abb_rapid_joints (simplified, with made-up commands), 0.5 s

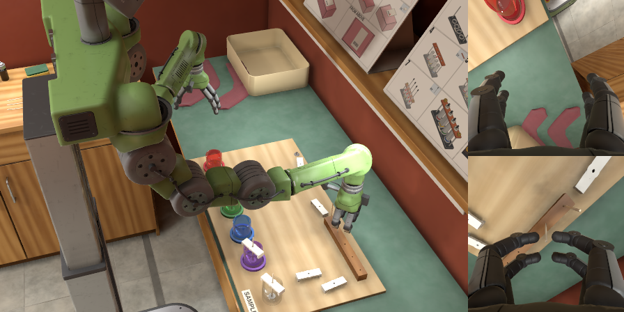R joints -5 31 30 32 143 113 103, 638 -147 88, 0 1 -100, 71 70 1, 17, tips 18 -17 130, 18 16 131, -18 16 131, -18 -16 130. L joints 47 -26 80 57 123 145 46, 344 474 162, 0 0 -100, -87 50 0, 126, tips 18 74 147, 18 -74 146, -18 -74 147, -18 74 147. Torso joints 831. Base. Camera 13 -1109 1301, 21 73 -65, 96 -30 -2
T_ROB_R: MoveAbsJ [-4.9,30.7,30.2,31.8,143.5,113.0,103.3], v10, fine, tool0;
T_ROB_R: g_MoveTo 16.9;
T_ROB_R: Set_thumb [18.3,-16.6,130.5];
T_ROB_R: Set_index [18.4,16.3,130.7];
T_ROB_R: Set_middle [-18.4,16.2,130.5];
T_ROB_R: Set_ring [-18.4,-16.1,130.4];
T_ROB_L: MoveAbsJ [46.6,-26.3,80.4,57.3,122.6,144.8,45.8], v10, fine, tool0;
T_ROB_L: g_MoveTo 126.1;
T_ROB_L: Set_thumb [18.1,73.9,146.6];
T_ROB_L: Set_index [18.4,-74.3,146.4];
T_ROB_L: Set_middle [-18.4,-74.3,146.6];
T_ROB_L: Set_ring [-18.4,74.3,146.7];
Set_torso [830.9];
Set_base [0.0,0.0,0.0];

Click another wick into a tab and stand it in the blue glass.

T_ROB_R: MoveAbsJ [-5.1,30.9,30.2,31.7,143.4,113.1,103.3], v10, fine, tool0;
T_ROB_R: g_MoveTo 7.0;
T_ROB_R: Set_thumb [18.3,-10.6,130.5];
T_ROB_R: Set_index [18.4,11.3,130.7];
T_ROB_R: Set_middle [-18.4,11.2,130.5];
T_ROB_R: Set_ring [-18.4,-11.1,130.4];
T_ROB_L: Set_thumb [18.1,74.0,146.6];
T_ROB_L: Set_index [18.4,-74.2,146.4];
T_ROB_L: Set_middle [-18.4,-73.8,146.6];
T_ROB_L: Set_ring [-18.4,74.2,146.8];
Set_base [0.0,-0.1,0.0];
